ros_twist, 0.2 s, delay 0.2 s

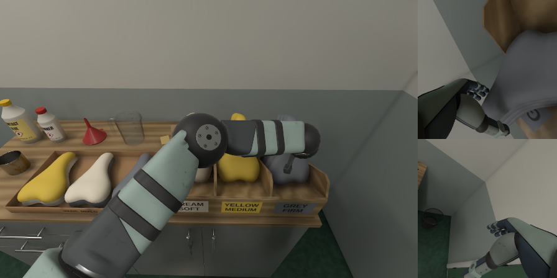R 447 -412 1340, 0 -1 -100, 91 -42 1, 81, tips 13 -10 103, 18 89 104, 3 90 105, -11 90 102. L 700 -43 1130, 72 50 -49, -52 85 10, 71, tips 12 2 105, 18 -81 106, 4 -81 105, -11 -82 102. Base. Head 23 41. Camera 133 31 1548, 69 29 -66, 39 -92 0

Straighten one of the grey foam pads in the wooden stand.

right_twist: {linear: {x: -0.002, y: -0.001, z: 0.000}, angular: {x: 0.00, y: 0.00, z: 0.00}}
right_gripper: {position: 0.081}
right_thumb: {thumb_x: 0.000, thumb_y: 0.000, thumb_z: 0.000}
right_index: {index_x: 0.000, index_y: 0.000, index_z: 0.000}
right_middle: {middle_x: 0.000, middle_y: 0.000, middle_z: 0.000}
right_ring: {ring_x: 0.000, ring_y: 0.000, ring_z: 0.000}
left_twist: {linear: {x: 0.000, y: 0.000, z: 0.000}, angular: {x: 0.00, y: 0.00, z: 0.00}}
left_gripper: {position: 0.067}
left_thumb: {thumb_x: 0.000, thumb_y: -0.015, thumb_z: 0.000}
left_index: {index_x: 0.000, index_y: 0.010, index_z: 0.000}
left_middle: {middle_x: 0.000, middle_y: 0.021, middle_z: 0.000}
left_ring: {ring_x: 0.000, ring_y: 0.021, ring_z: 0.000}
cmd_vel: {linear: {x: 0.000, y: 0.000}, angular: {z: 0.00}}
head: {pan: 0.00, tilt: 0.00}
